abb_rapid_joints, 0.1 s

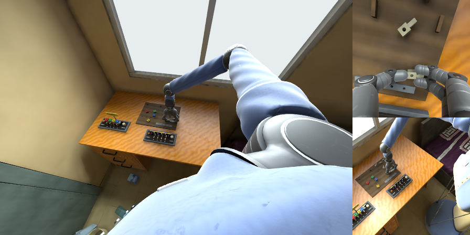R joints 80 44 -119 97 -56 -11 -96, 691 -313 771, 0 0 -100, -53 -85 0, 13, tips 0 -19 158, 15 17 160, -15 17 160. Torso joints 858. Base. Head -30 53. Camera 122 -44 1665, 52 -30 -80, -50 -87 0
MoveAbsJ [80.4,43.8,-118.6,96.7,-55.8,-10.9,-96.4], vmax, fine, tool0;
g_MoveTo 12.9;
Set_thumb [0.0,-18.7,158.1];
Set_index [15.2,16.8,159.8];
Set_middle [-15.2,16.6,159.9];
Set_torso [858.1];
Set_base [0.0,0.0,0.0];
Set_head [-29.8,52.7];

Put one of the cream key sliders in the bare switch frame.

MoveAbsJ [80.6,44.3,-117.6,98.2,-56.9,-11.3,-91.6], vmax, fine, tool0;
g_MoveTo 0.0;
Set_thumb [0.0,-16.7,156.9];
Set_index [15.2,14.6,158.8];
Set_middle [-15.2,13.7,158.9];
